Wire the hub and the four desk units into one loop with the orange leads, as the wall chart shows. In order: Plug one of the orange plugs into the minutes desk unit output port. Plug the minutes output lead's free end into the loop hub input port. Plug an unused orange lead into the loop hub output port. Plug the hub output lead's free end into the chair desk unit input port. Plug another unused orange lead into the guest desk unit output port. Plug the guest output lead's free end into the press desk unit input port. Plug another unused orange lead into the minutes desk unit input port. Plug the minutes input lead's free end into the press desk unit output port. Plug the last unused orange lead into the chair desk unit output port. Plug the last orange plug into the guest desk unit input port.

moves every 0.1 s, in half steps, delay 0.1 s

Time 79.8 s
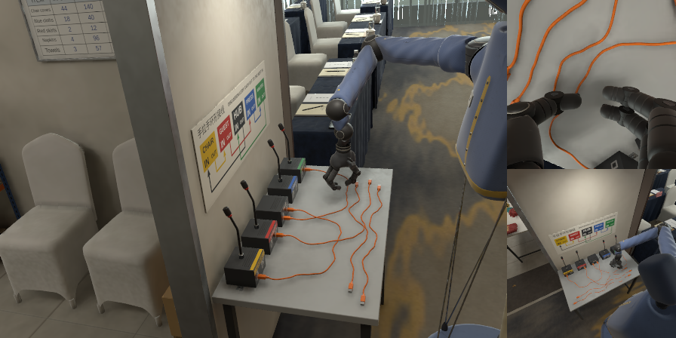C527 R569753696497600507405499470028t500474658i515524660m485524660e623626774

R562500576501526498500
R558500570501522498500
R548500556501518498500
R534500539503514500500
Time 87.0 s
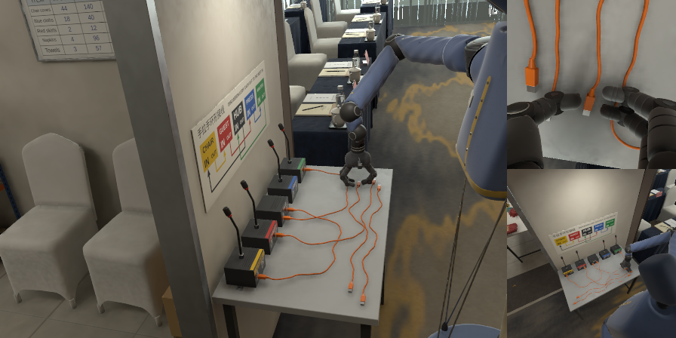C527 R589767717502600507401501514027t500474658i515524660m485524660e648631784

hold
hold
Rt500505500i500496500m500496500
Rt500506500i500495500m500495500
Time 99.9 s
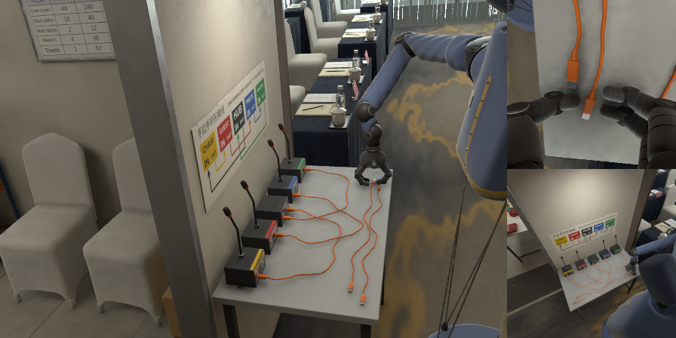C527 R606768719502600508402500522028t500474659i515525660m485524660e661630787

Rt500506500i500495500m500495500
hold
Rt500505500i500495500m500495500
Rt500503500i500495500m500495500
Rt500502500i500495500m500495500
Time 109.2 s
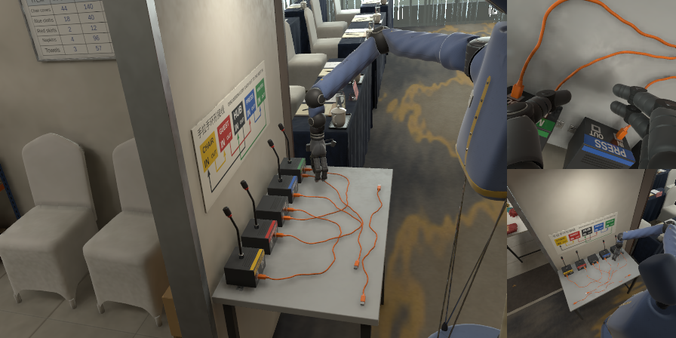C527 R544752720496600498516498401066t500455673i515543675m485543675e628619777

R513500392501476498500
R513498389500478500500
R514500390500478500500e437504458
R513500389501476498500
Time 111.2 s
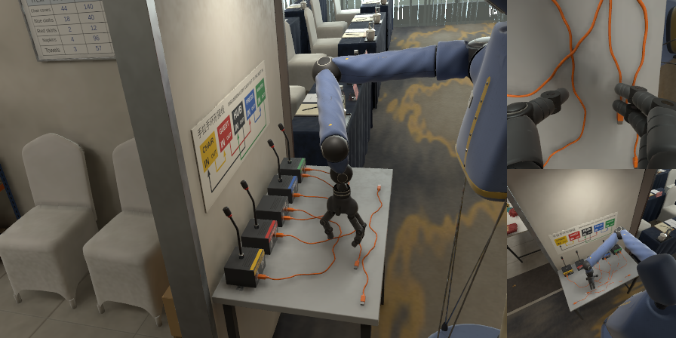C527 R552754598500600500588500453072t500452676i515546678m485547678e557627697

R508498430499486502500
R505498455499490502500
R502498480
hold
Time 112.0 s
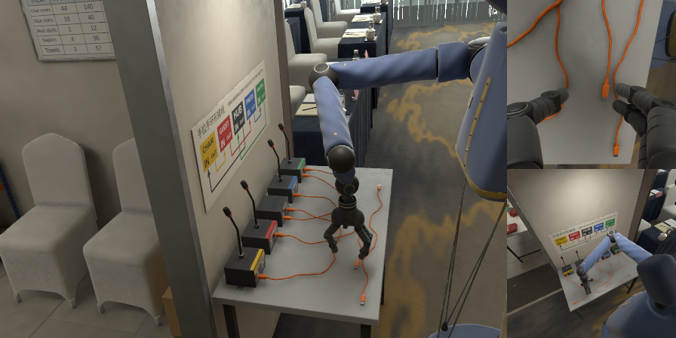C527 R553754582500600500593500464072t500452676i515546678m485547678e552628681

R502534504
R499528502
R490520503
R481508506
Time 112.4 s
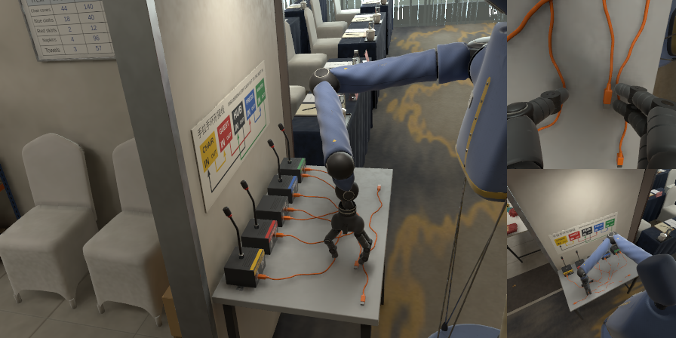C527 R553761583500600500593500463072t500452676i515546678m485547678e553633681

R474500509
R471498509
R471498509
R475496507m500499500
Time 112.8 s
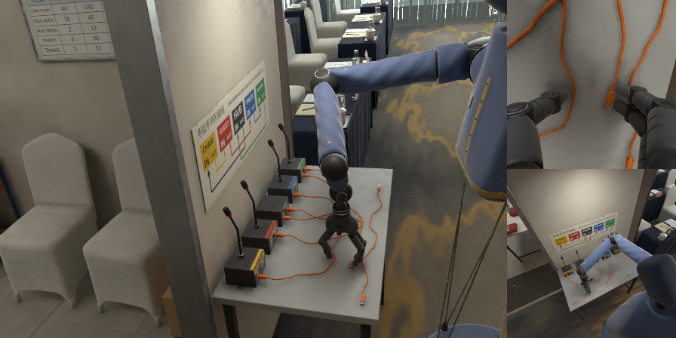C527 R548763585500600500593500463072t500452676i515546678m485547678e553634683

R490488503e499486504
R507480497t500504494i500496494
R516484492497502500500t500509489i500488482m500501500
R519492491496502502500t500512484i500489484
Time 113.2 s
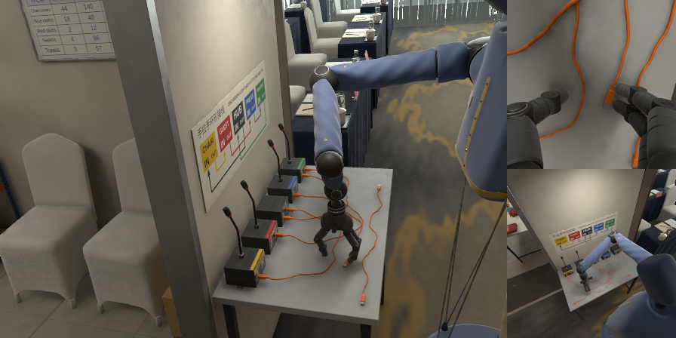C527 R545760586500600500593500463070t500453675i515545676m485547678e553631684

R520496492496500502500t500511488i500490490
R520498492494500501500t500507493i500490497
R520498492494502501500i500494499
R519498494496502502500i500495499
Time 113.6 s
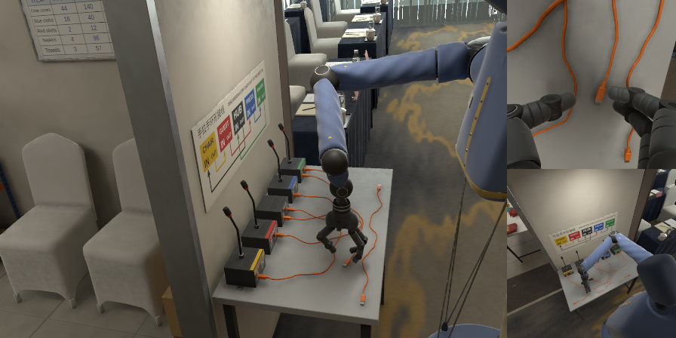C527 R549760585499600497592500462051t500466660i515532661m485547678e554632687

R519496494496500502500t500502500
R517496493t500503500i500498500
R511498495497500500500t500503500
R505498496t500503500
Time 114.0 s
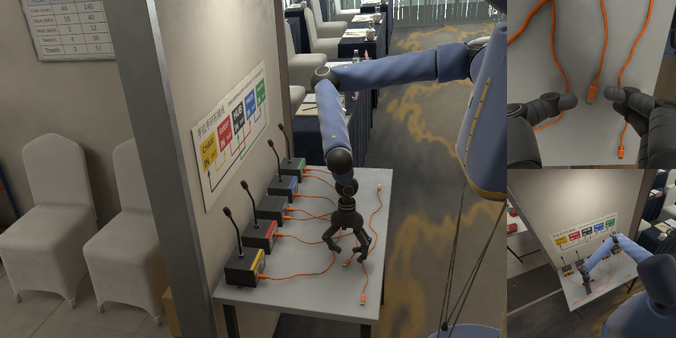C527 R553759583497600493592500461044t500470658i515525660m485547678e555633688

hold
Rt500502500
hold
Rt500501499i500497499m500488488
Rt500501500i500499500m500496496
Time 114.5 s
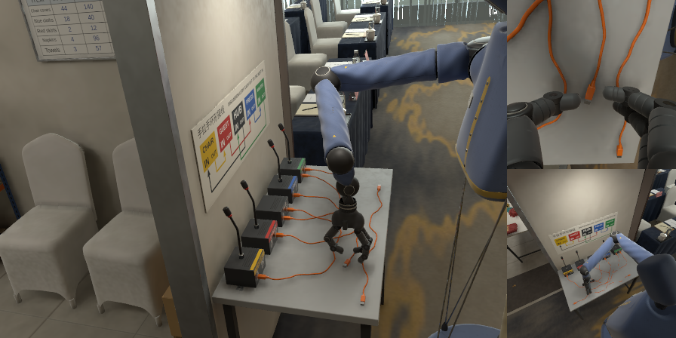C527 R553759583497600492592500461040t500473658i515525660m485547678e555634689

Ri500500501m500493488
Ri500501500m500491489
Ri500501500m500490490
Rm500491496
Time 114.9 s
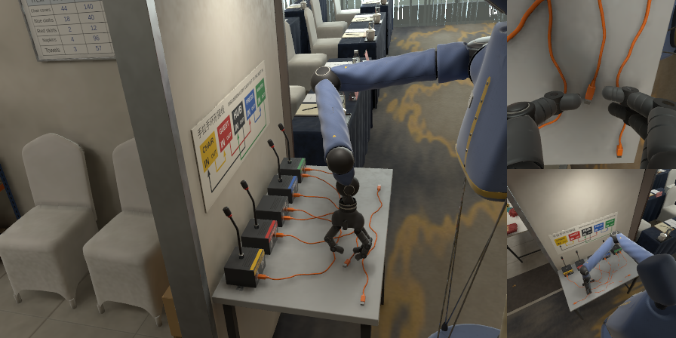C527 R553759583497600492592500461033t500474658i515524660m485535665e555634689

Rt500502499i500498499m500500498
R503506500502502501500t500499500i500501500m500497499
R503518502502504501500t500501499i500497499m500496498
R503528502500504500500t500506497i500493497m500491497
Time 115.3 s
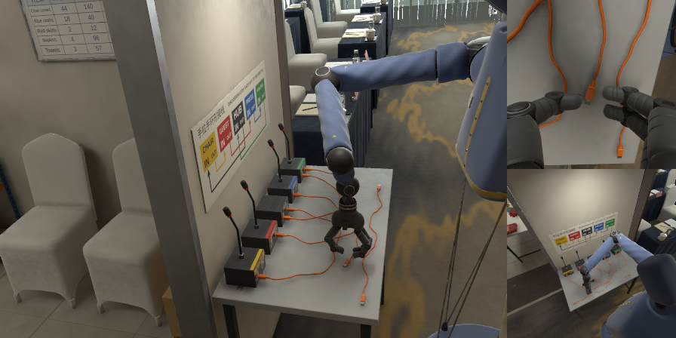C527 R553760583497600493592500461029t500475658i515524660m485529660e555634689

R502532501t500499500i500501500m500500501
R503528500t500498502m500500502
R504520498m500501502
R502510497i500502501
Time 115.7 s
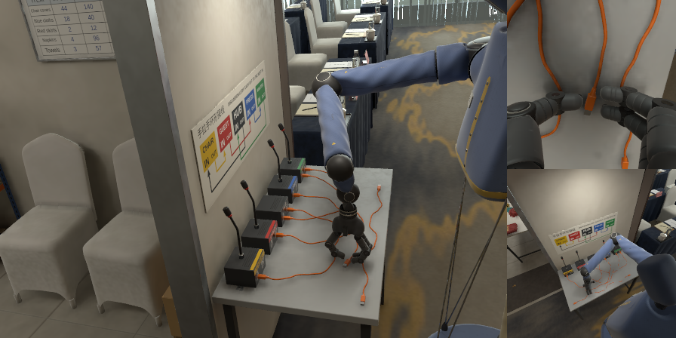C527 R554767584497600493591500459026t500475657i515523659m485525660e556639689

hold
hold
R501498498t500504500i500497500m500496500
Rt500506500i500495500m500495500
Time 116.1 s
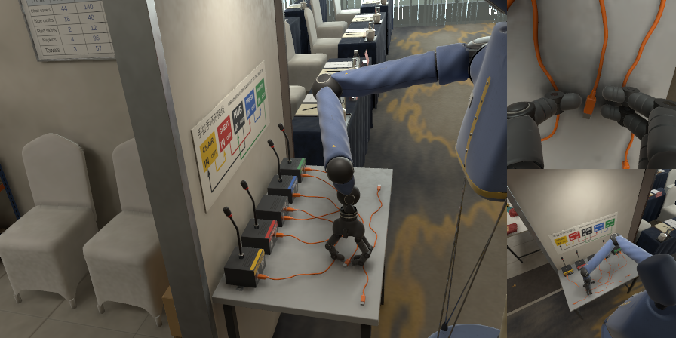C527 R554768584497600493591500459028t500474659i515524660m485525660e556640689

Rm500495500
Rt500503500i500495500m500495500
Rt500502500i500495500m500495500
Rt500503500i500495500m500495500
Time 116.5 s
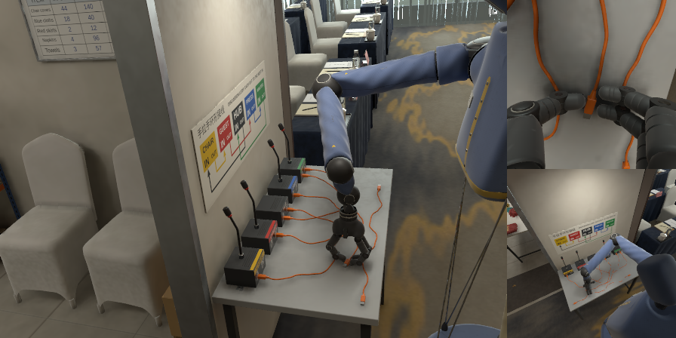C527 R554768584497600493591500459016t500480659i515519660m485518660e556640689

Rt500503500i500495500m500495500
Rt500504500i500495501m500495500
Rt500501500i500495501m500495500
Rt500500499i500499499m500499499
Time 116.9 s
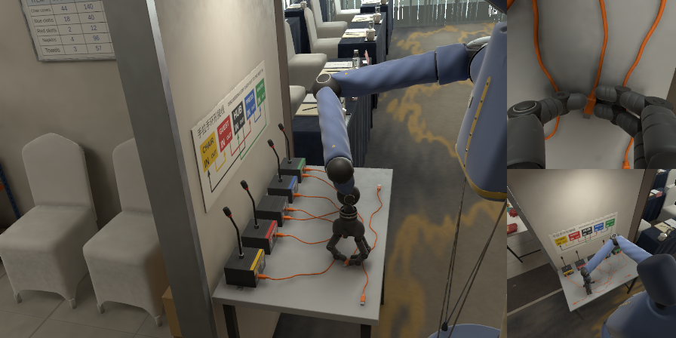C527 R554768584497600493591500459008t500483659i515514661m485513661e556640689

Rt500507496i500494497m500494497
Rt500514492i500490494m500489494
Rt500519489i500485492m500484491
hold
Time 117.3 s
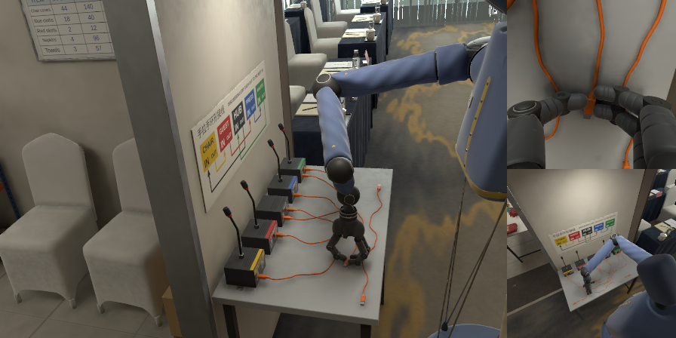C527 R554768584497600493591500459006t500483659i515512660m485513660e556640689

hold
R503484500502502501500e497486500
R500468503502506501500t500518488e497474505
R498448513500514500500i500486492m500483491
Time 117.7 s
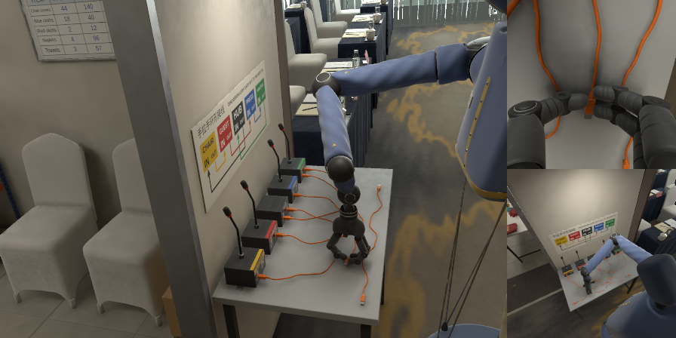C527 R554766584496600493591501458005t500484659i515511660m485513661e556639689

R495440528500522500500
R485448553501528498500
R472460574501532498500
R466476589501532498500
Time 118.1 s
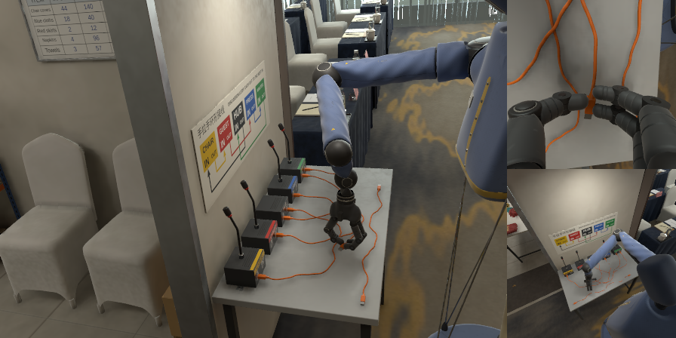C527 R551755593495600494581500442005t500484659i515511660m485513661e557632697

R465488595498530499500e537486590
R466492593498530499500e540486589
R467494595501530498500e540488582
R471496597503528500500
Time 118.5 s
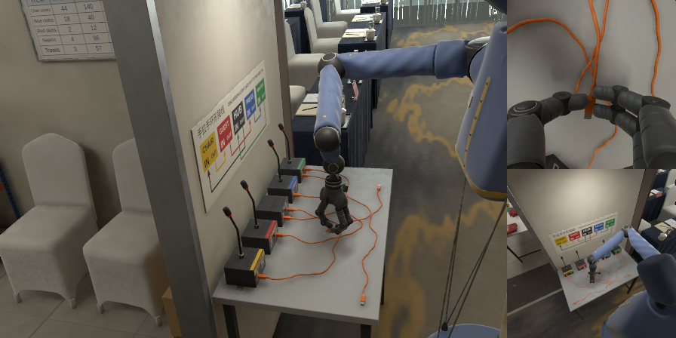C527 R544752615495600494565499424005t500484659i515511660m485512661e565628716

R475496598502528501500
R480496601500530500500
R486498603500530500500
R493500603500528500500e559496576
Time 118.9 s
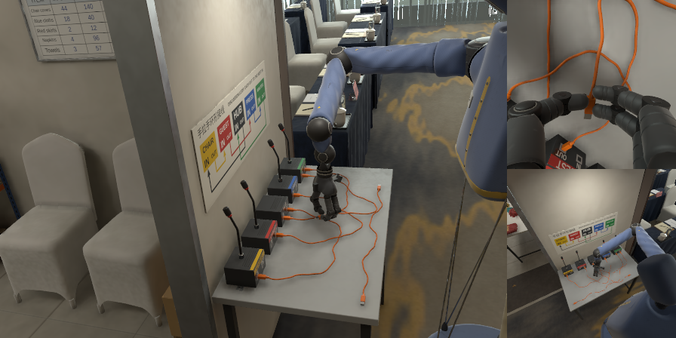C527 R539752638494600495547498412005t500484659i515511660m485512661e576627734

R499500602500528500500e560490572
R504500601500528500500
R509502602501526498500
R509502602501526498500
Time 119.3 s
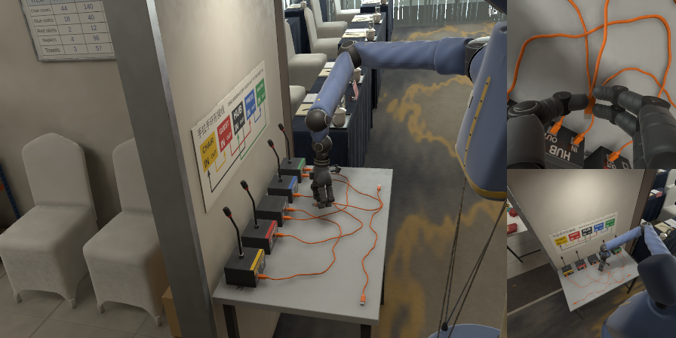C527 R540753662493600496527498404004t500485658i515511660m485512661e591625750

R509502602502526501500e569498561
R509502602502526501500e572496561
R509502602500528500500e573496556
R507504601500528500500e570500550
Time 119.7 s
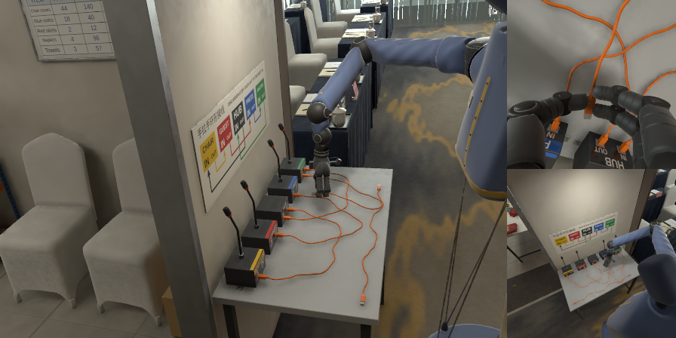C527 R542754685493600497506498400004t500485658i515511660m485512661e606625764

R503506596500524500500e565500543
R489520578500522500500
R472532554500518500500
R462532537503512500500
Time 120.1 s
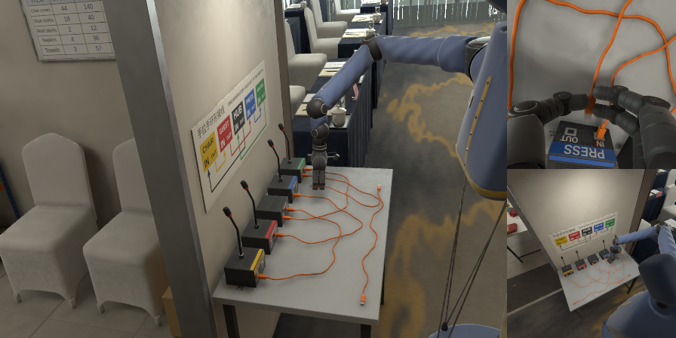C527 R541758705493600498488497401004t500485658i515511660m485513661e619625772

R461522521502508501500
R465510512
R474500509
R486496502
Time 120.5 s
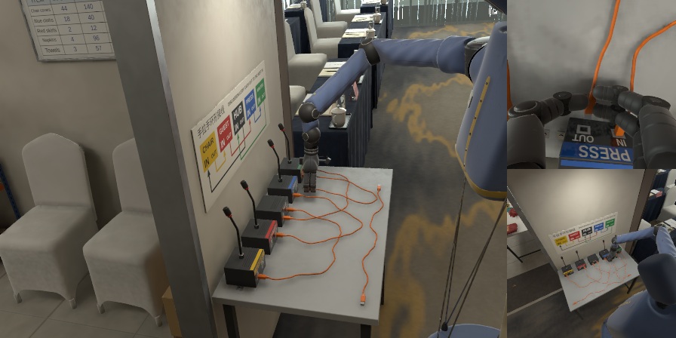C527 R533763710493600498483497402004t500485658i515511660m485513661e617628770

hold
hold
hold
R497496500497500500500
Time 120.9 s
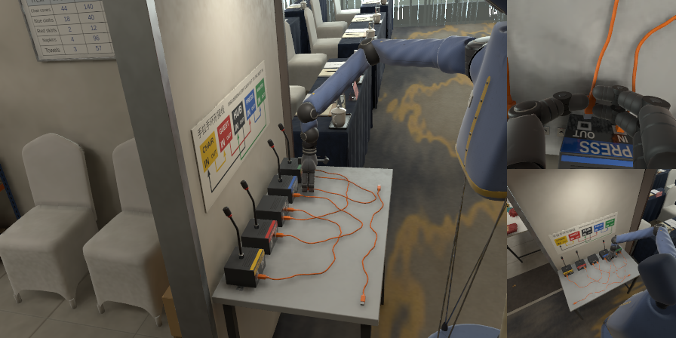C527 R532763711492600499483497401004t500485658i515511660m485513661e616629770

R494496501494500501500
R493496503493500503500
R492496501493500503500
R494496501493502503500
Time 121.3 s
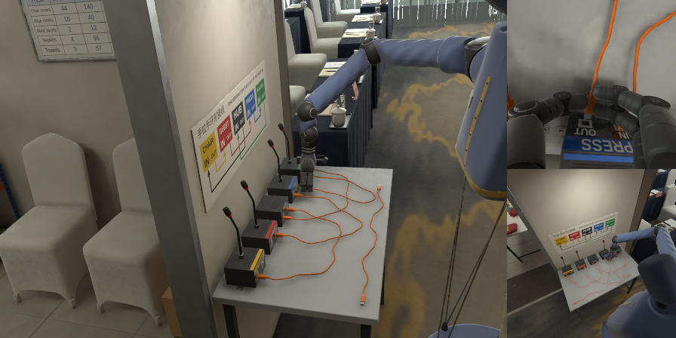C527 R530762711491599494483493402004t500485658i515511660m485513661e618629771

R496496499494502501500e505498503
R498496499
R498496499499500502500
hold
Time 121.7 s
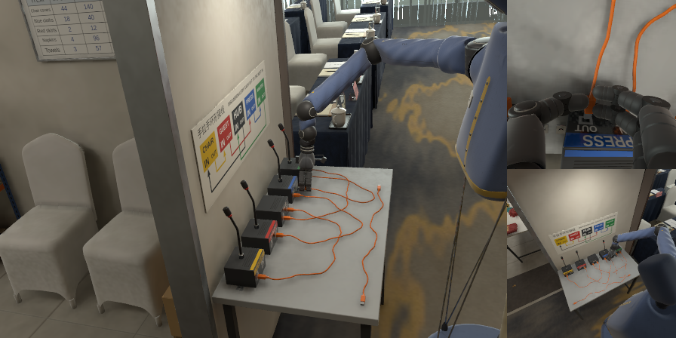C527 R529762711491599491482490402004t500485658i515511660m485513661e618628771

hold
R497496500
R492496501
R490498500
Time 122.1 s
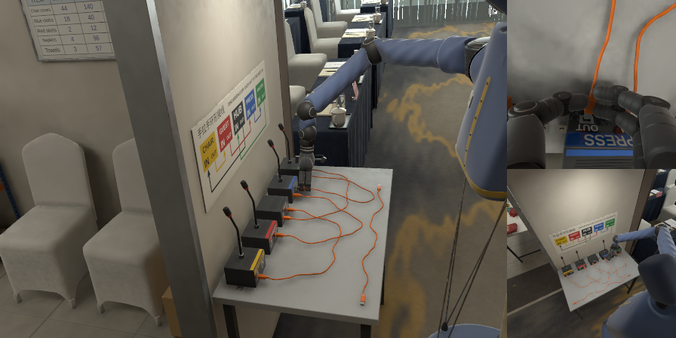C527 R528762712490599491482489402004t500485658i515511660m485513661e619629772

R490498500
hold
hold
hold
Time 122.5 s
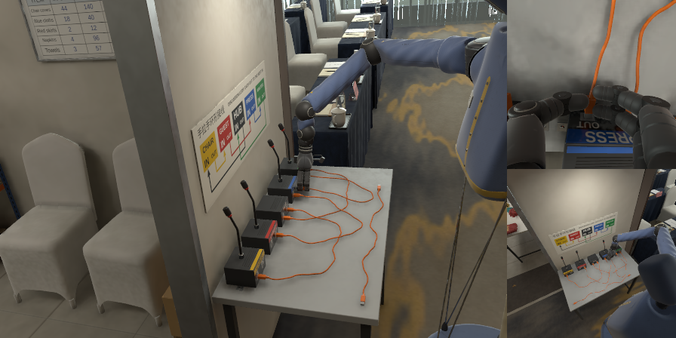C527 R527763712490599491482489402004t500485658i515511660m485513661e618629771

R490496500
R484496501
R482496502
R479496502
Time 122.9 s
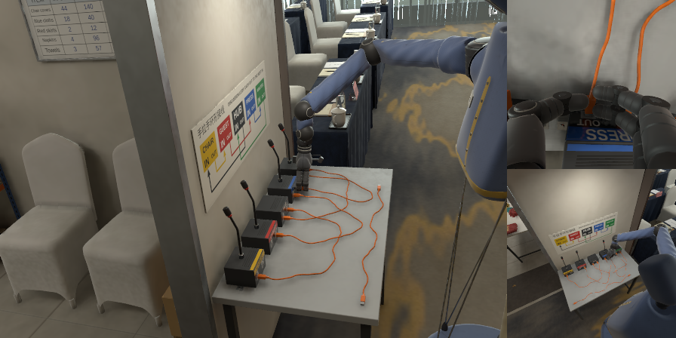C527 R526763713490599491482489402004t500485658i515511660m485513661e617629770

hold
hold
R494496498
R497496498
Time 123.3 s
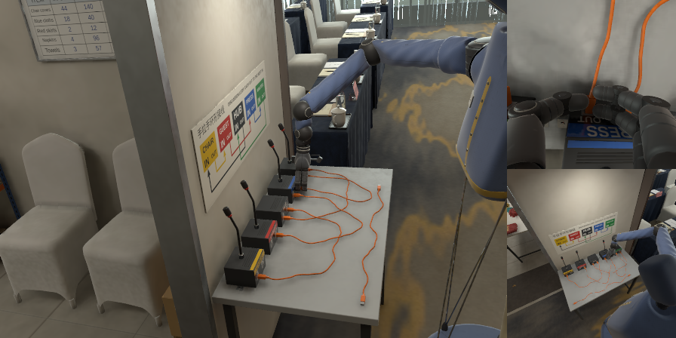C527 R524763713490599491482489402005t500485658i515511660m485513661e616629770

R501496496
R503496495
hold
hold
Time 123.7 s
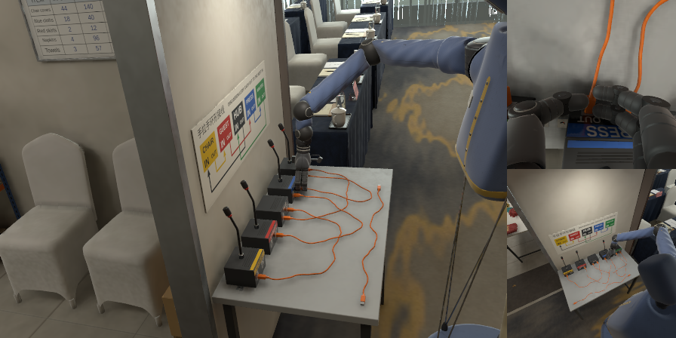C527 R524763713490599491482490402005t500484659i515511660m485512661e617629770

Rt500517490i500487492m500485491
Rt500509495i500495496m500493495
Rt500500499i500503499m500502498
Rt500497500i500506500m500505499
Rt500496500i500507500m500505500
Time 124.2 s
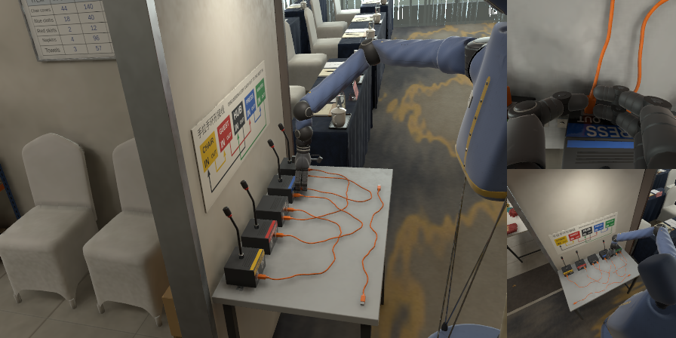C527 R525762713490599491482489402007t500484659i515512660m485514660e617629770

R502496497m500504500
Ri500502500m500501500
hold
R504486498t500493500i500506500m500507500
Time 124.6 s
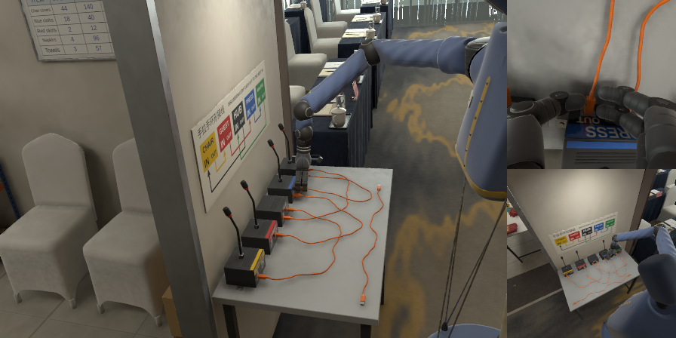C527 R525762713490599491482489402015t500480659i515518660m485518660e617629770

R511470495500498500500m500507500
R518462488500492500500t500495500
R526466477503480500500m500502500
R532472469503472500500i500501500e494480498
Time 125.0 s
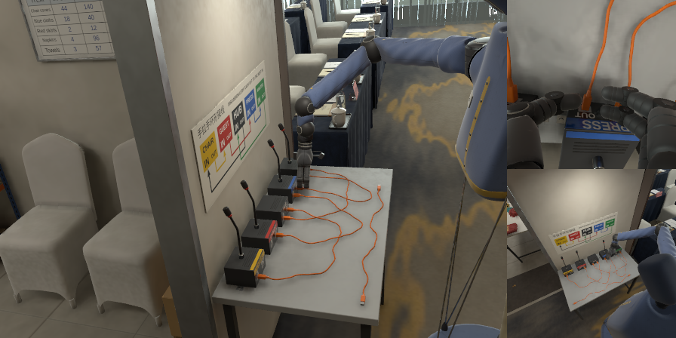C527 R527757711490599491487490401027t500474659i515524660m485524660e619627772

R532476461503466500500
R534480445503464500500
R533484425501464498500
R530490409501466498500
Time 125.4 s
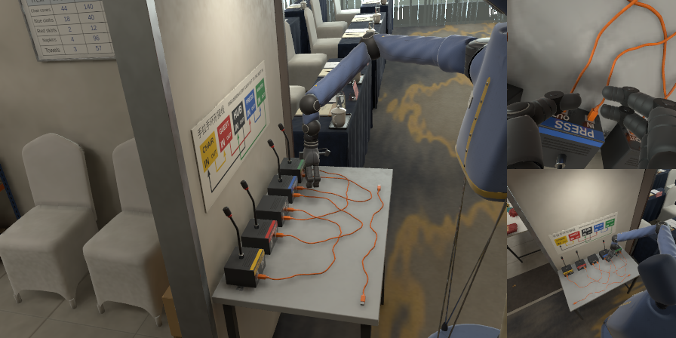C527 R534752701493599491513492401028t500474659i515524660m485524660e618623771

R524494397503470500500e448504463
R519498393503474500500e443502460
R520500389500474500500e437504451
R520500392500474500500
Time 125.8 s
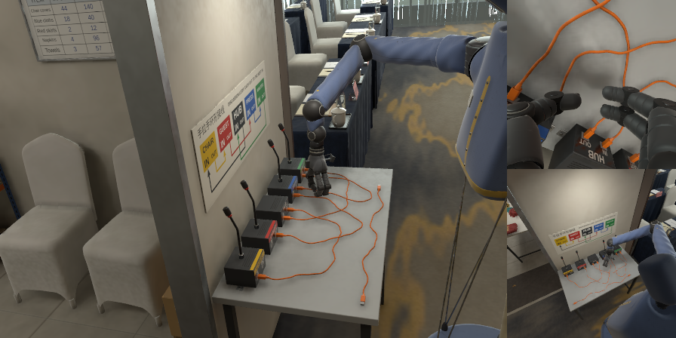C527 R538752678495599491535493407028t500474659i515524660m485524660e606623764

R517496392502476501500
R520500392502476501500
R517500392500474500500e439508437
R517498392500474500500e438504432
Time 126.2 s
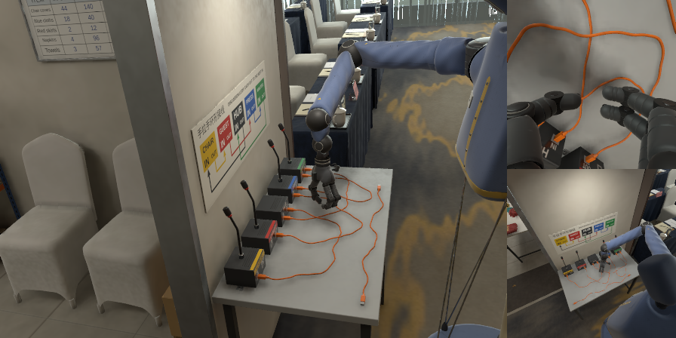C527 R542752654496600491553495415028t500474659i515524660m485524660e592625751

R519498391502476501500e439508427
R520500392502476501500e443514425
R519498391500474500500e445510422
R519500391500474500500e445506415
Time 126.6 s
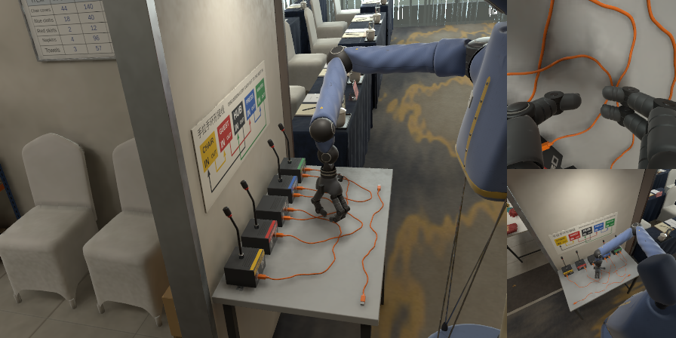C527 R545753630497600492568496427028t500474659i515524660m485524660e577626735

R520500392502476501500
R520500392500476503500
R519500391499474502500
R519500391499474502500
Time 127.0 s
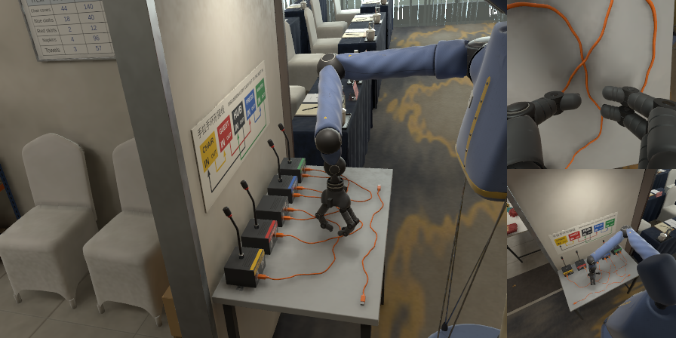C527 R548753606498600492581497442028t500474659i515524660m485524660e564628714

R516498394500476503500e463502400
R517498392502476501500
R519500391502476501500
R520500392500474503500
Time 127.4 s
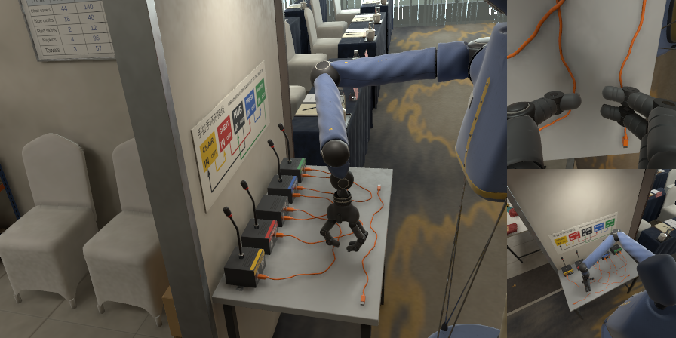C527 R551754582499600492591498458028t500474659i515524660m485524660e555629691

R519500393499474502500
R519500393499476502500e487502398
R517500392500476503500
R518498395500476503500
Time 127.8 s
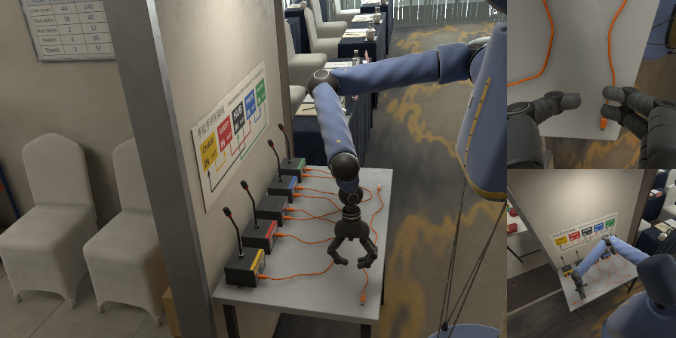C527 R554754558499600493597499477028t500474659i515524660m485524660e550630667

R519500401499478502500
R513500419499482502500
R510500444499488502500
R508498469499492502500
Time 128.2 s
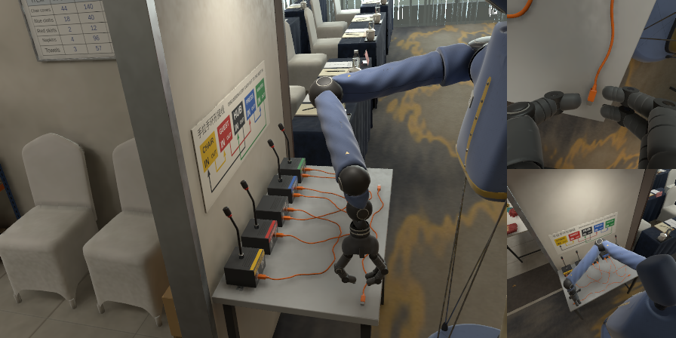C527 R556755538500600493600500492028t500474659i515524660m485524660e549631646

hold
hold
R502498501
hold
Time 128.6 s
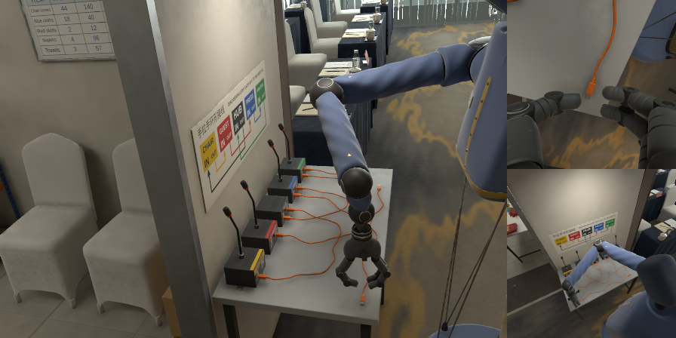C527 R557754536500600493600500495028t500474659i515524660m485524660e549631642

hold
hold
hold
R502498501
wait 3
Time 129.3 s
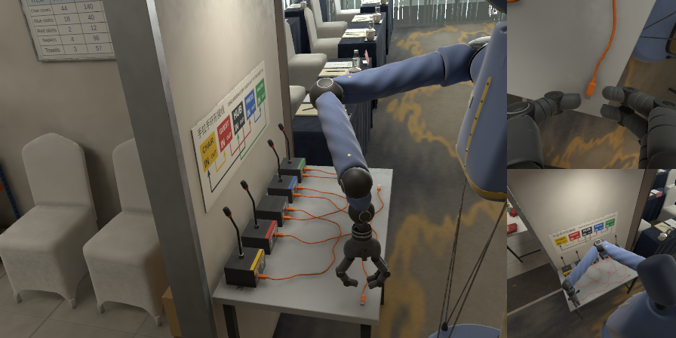C527 R557754536500600492600500494028t500474659i515524660m485524660e549631643

R503514500500504500500
R503528502500506500500
R503538502499508502500
R503540502499508502500e503526502
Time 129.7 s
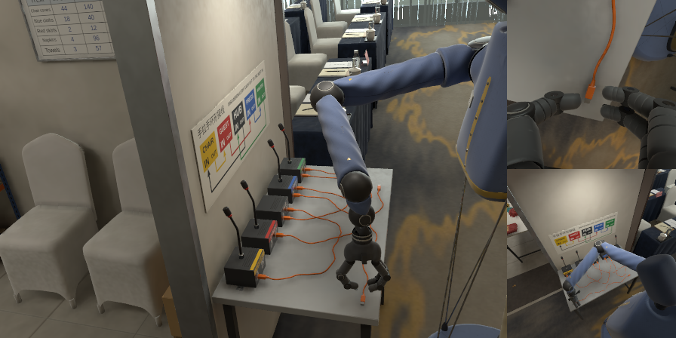C527 R557759536499600492600500491028t500474659i515524660m485524660e550634643

R503536502
R501528498500502500500
R503522500
R503514500
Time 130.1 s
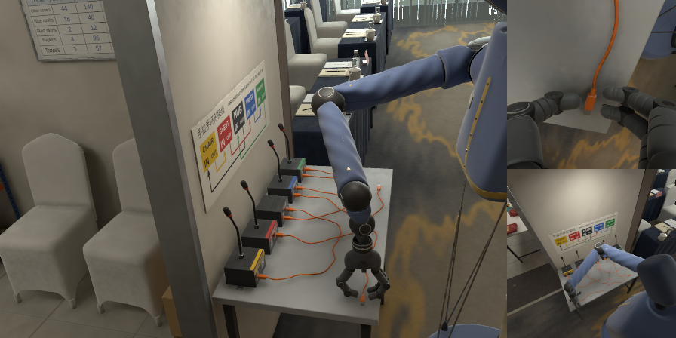C527 R557767537499600492599500488028t500474659i515524660m485524660e550639642

hold
hold
Rt500505500i500496500m500496500
Ri500495500m500495500
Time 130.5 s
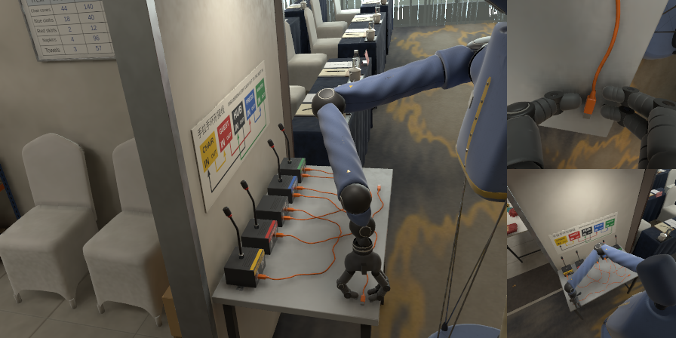C527 R557768537499600492599500488028t500474659i515524660m485524660e551641642

Rt500505500i500495500m500495500
Rt500503500i500495500m500495500
Rt500503500i500495500m500495500
Rt500503500i500495500m500495500
